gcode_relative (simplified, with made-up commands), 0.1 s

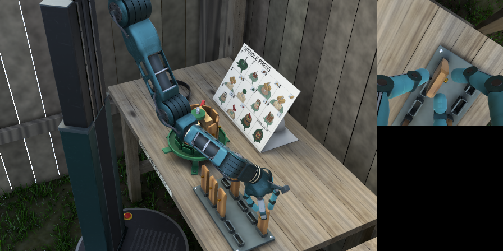R 554 -220 130, 24 -3 -97, -77 -61 -17, 34, tips 0 -25 153, 22 13 152, -22 13 152. Base. Camera 506 -1269 1302, -15 76 -63, 98 19 1

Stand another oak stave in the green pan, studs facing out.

G91 G1 X0.0 Y0.0 Z0.0 A0.0 B0.0 C0.0 S29.3
M100 (thumb) 0.0 3.8 2.0
M100 (index) -4.1 -2.0 1.0
M100 (middle) 4.1 -2.0 1.0
